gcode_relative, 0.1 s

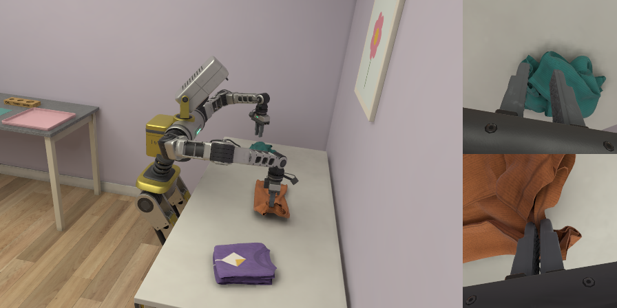R 507 -184 872, 0 -3 -100, 8 -100 3, 4. L 373 377 972, 0 -1 -100, -70 71 -1, 24. Base. Camera 514 -1608 1735, -13 90 -41, 98 18 8

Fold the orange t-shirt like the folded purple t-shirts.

T1 G91 G1 X-0.6 Y10.2 Z10.5 A-0.3 B0.0 C-0.2 S0.9
